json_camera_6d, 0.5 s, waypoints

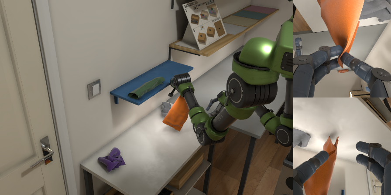R 373 84 1714, -63 68 37, 12 55 -83, 44, tips 0 -31 145, 12 30 146, -12 30 146. L 216 -27 1711, 37 42 83, -69 -48 54, 0, tips 0 6 143, 12 -8 145, -12 -7 145. Camera 1093, 1 -87 -50
{"right": {"position": [0.373, 0.084, 1.714], "rotation": [0.768, 0.476, 0.429, 0.118, 0.552, -0.825], "gripper": 0.044, "thumb": [0.000, -0.031, 0.145], "index": [0.012, 0.030, 0.146], "middle": [-0.012, 0.030, 0.146]}, "left": {"position": [0.216, -0.027, 1.711], "rotation": [-0.629, 0.770, -0.108, -0.686, -0.484, 0.544], "gripper": 0.000, "thumb": [0.000, 0.006, 0.143], "index": [0.012, -0.008, 0.145], "middle": [-0.012, -0.007, 0.145]}}

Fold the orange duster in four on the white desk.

{"right": {"position": [0.373, 0.084, 1.715], "rotation": [0.768, 0.475, 0.429, 0.119, 0.553, -0.825], "gripper": 0.045, "thumb": [0.000, -0.031, 0.145], "index": [0.012, 0.030, 0.146], "middle": [-0.012, 0.030, 0.146]}, "left": {"position": [0.217, -0.027, 1.710], "rotation": [-0.629, 0.770, -0.108, -0.686, -0.484, 0.544], "gripper": 0.000, "thumb": [0.000, 0.000, 0.141], "index": [0.012, -0.003, 0.143], "middle": [-0.012, -0.003, 0.143]}}
